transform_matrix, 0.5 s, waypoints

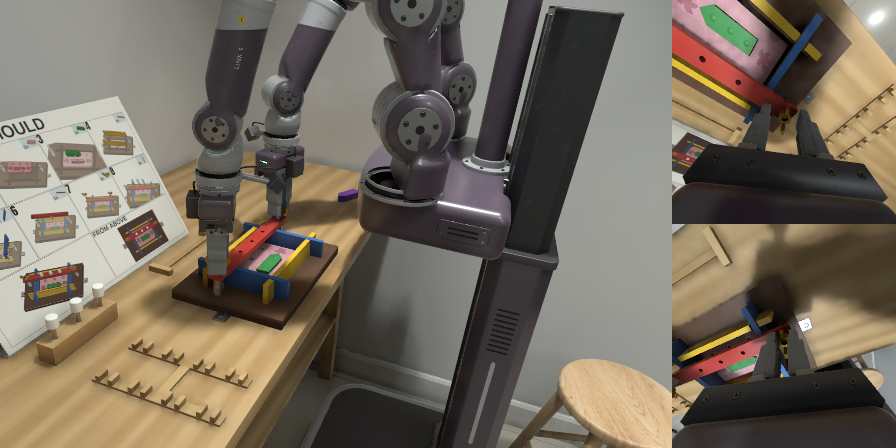R 317 67 85, -1 0 -100, -25 -97 0, 16. L 318 298 82, 1 0 -100, -44 90 0, 38. Base. Camera -48 911 494, 25 -87 -43, -94 -32 9
right matrix: 0.968 -0.252 -0.011 0.317 -0.252 -0.968 -0.002 0.067 -0.010 0.004 -1.000 0.085; gripper: 0.016
left matrix: -0.900 -0.437 0.009 0.318 -0.437 0.900 0.004 0.298 -0.010 0.000 -1.000 0.082; gripper: 0.038
base: 0.000 0.000 0.000

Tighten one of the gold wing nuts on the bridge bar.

right matrix: 0.968 -0.252 -0.010 0.317 -0.252 -0.968 -0.001 0.067 -0.010 0.004 -1.000 0.083; gripper: 0.000
left matrix: -0.900 -0.437 0.008 0.318 -0.437 0.900 0.003 0.299 -0.009 -0.001 -1.000 0.082; gripper: 0.000
